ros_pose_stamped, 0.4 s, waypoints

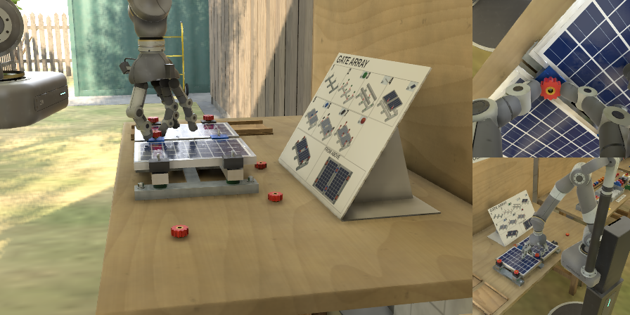R 346 186 99, 0 0 -100, 62 79 0, 22, tips 0 -25 175, 30 95 176, 0 21 178, -30 95 176. Base. Camera 555 -1069 348, -2 97 -25, 100 1 -1
pose: {position: {x: 0.3464, y: 0.1859, z: 0.0993}, orientation: {x: 0.328, y: 0.945, z: 0.001, w: 0.001}}
gripper: {position: 0.0218}
thumb: {thumb_x: 0.0000, thumb_y: -0.0245, thumb_z: 0.1753}
index: {index_x: 0.0303, index_y: 0.0945, index_z: 0.1762}
middle: {middle_x: 0.0000, middle_y: 0.0205, middle_z: 0.1775}
ring: {ring_x: -0.0303, ring_y: 0.0950, ring_z: 0.1759}
base: {forward: 0.0000, left: 0.0000, turn_left: 0.000}

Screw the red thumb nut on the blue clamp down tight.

pose: {position: {x: 0.3466, y: 0.1858, z: 0.0993}, orientation: {x: 0.691, y: 0.723, z: 0.000, w: 0.001}}
gripper: {position: 0.0072}
thumb: {thumb_x: 0.0000, thumb_y: -0.0178, thumb_z: 0.1733}
index: {index_x: 0.0303, index_y: 0.0943, index_z: 0.1761}
middle: {middle_x: 0.0000, middle_y: 0.0108, middle_z: 0.1744}
ring: {ring_x: -0.0303, ring_y: 0.0941, ring_z: 0.1762}
base: {forward: 0.0001, left: 0.0000, turn_left: 0.000}
